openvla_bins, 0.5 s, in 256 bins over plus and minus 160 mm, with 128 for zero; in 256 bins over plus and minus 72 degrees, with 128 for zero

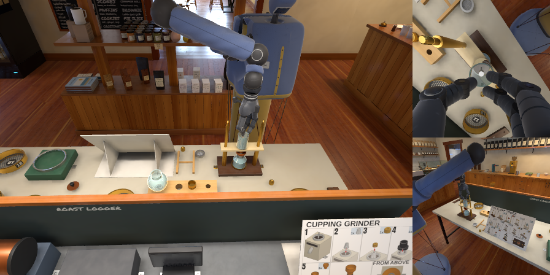R 190 -37 1100, -1 76 65, 65 -49 58, 12, tips 0 -19 177, 15 18 179, -15 13 177. Base. Camera 1763, 1 -76 -65

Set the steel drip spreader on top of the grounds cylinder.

118 57 73 129 118 119 114 128 111 128 128 144 128 128 146 129 128 128 128
